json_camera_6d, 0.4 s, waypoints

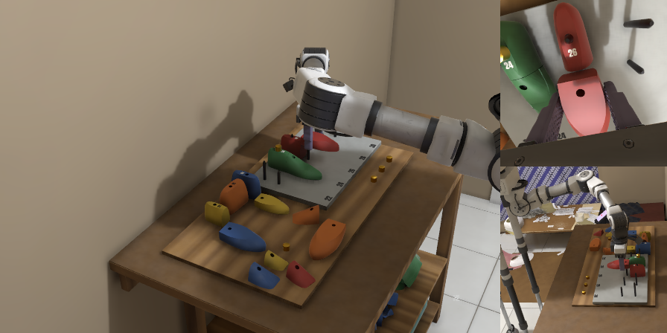R 167 -70 1661, 4 84 54, 52 -48 71, 50. Base. Camera 928, -4 -84 -54
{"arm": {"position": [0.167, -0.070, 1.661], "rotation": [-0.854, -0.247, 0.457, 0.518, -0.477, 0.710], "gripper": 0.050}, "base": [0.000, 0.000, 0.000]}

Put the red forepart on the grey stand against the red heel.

{"arm": {"position": [0.168, -0.051, 1.673], "rotation": [-0.855, -0.248, 0.456, 0.518, -0.477, 0.711], "gripper": 0.039}, "base": [0.000, 0.000, 0.000]}
